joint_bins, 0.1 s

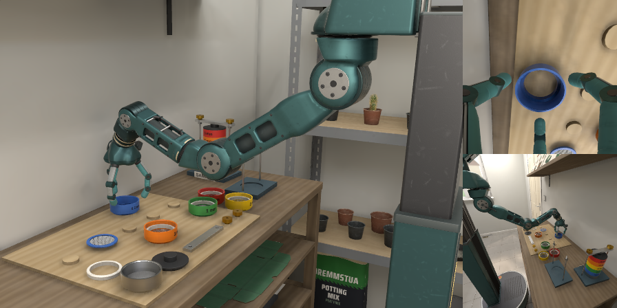R joints 0 48 67 -13 -77 -161, 676 -20 59, 0 0 -100, -94 34 0, 91, tips 0 -54 153, 47 27 153, -47 27 153. Torso joints 637. Base. Camera -184 979 509, 45 -86 -25, -88 -47 2

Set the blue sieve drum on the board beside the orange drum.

128 127 126 128 131 129 159 128 128 128 128 128 128 128 128 128 128 128 128 128
